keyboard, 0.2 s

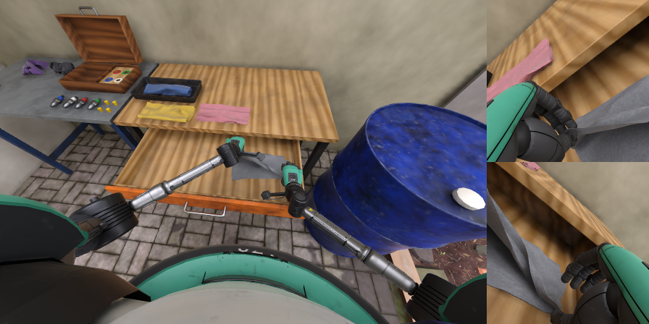R 177 634 359, 6 89 45, 10 -45 89, 36, tips 15 21 124, 21 72 125, 4 73 125, -13 73 122, -28 75 110. L -17 581 438, 3 98 18, -13 18 -98, 0, tips 15 -45 121, 19 -57 125, 4 -54 124, -12 -51 122, -27 -53 109. Base. Head 7 53. Camera 1365, -1 83 56, 100 1 0

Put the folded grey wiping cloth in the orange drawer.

L> a2 f5 s6 i2
